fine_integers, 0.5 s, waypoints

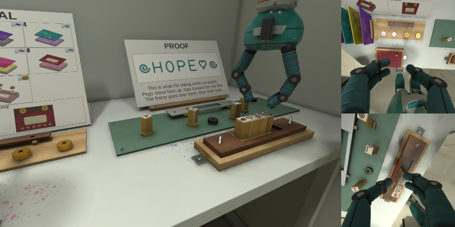R 400 -335 893, -5 0 -100, -90 -44 4, 25, tips 0 -21 145, 12 18 146, -12 22 147. L 435 137 1057, 0 0 -100, 0 -100 0, 34, tips 0 26 145, 12 -25 146, -12 -25 146. Base. Camera 184 -39 988, 84 -39 -38, -42 -91 0
39961,-33471,89264,26461,-16534,-642,2465,0,-2138,14509,1151,1827,14595,-1152,2247,14662,43478,13653,105663,-31405,-12,20,3367,0,2617,14530,1151,-2460,14625,-1152,-2461,14625,0,0,0

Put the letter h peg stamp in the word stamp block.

49456,-25247,89420,29518,-10669,-135,2968,0,-2300,14501,1152,2320,14631,-1151,2237,14661,43585,13685,105679,-31418,-15,14,3424,0,2557,14531,1151,-2494,14633,-1152,-2494,14633,32,-13,-2
